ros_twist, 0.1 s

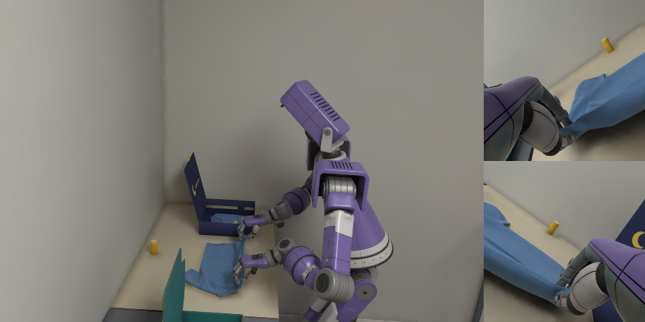R 372 -157 63, 37 2 -93, 93 5 37, 0, tips 16 41 123, 21 57 125, 4 56 125, -12 51 122. L 356 153 64, 37 2 -93, -93 -5 -37, 2, tips 16 -41 122, 21 -58 125, 4 -58 125, -13 -54 122. Base. Camera 263 1524 1008, 7 -94 -32, -99 -9 4

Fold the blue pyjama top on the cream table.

right_twist: {linear: {x: -0.055, y: 0.001, z: -0.047}, angular: {x: 0.00, y: 0.00, z: 0.00}}
right_gripper: {position: 0.000}
right_thumb: {thumb_x: 0.000, thumb_y: 0.000, thumb_z: 0.000}
right_index: {index_x: 0.000, index_y: 0.000, index_z: 0.000}
right_middle: {middle_x: 0.000, middle_y: 0.000, middle_z: 0.000}
right_ring: {ring_x: 0.000, ring_y: 0.000, ring_z: 0.000}
left_twist: {linear: {x: -0.053, y: -0.002, z: -0.042}, angular: {x: 0.00, y: 0.00, z: 0.00}}
left_gripper: {position: 0.000}
left_thumb: {thumb_x: 0.000, thumb_y: 0.000, thumb_z: 0.000}
left_index: {index_x: 0.000, index_y: 0.000, index_z: 0.000}
left_middle: {middle_x: 0.000, middle_y: 0.000, middle_z: 0.000}
left_ring: {ring_x: 0.000, ring_y: 0.000, ring_z: 0.000}
cmd_vel: {linear: {x: 0.000, y: 0.000}, angular: {z: 0.00}}
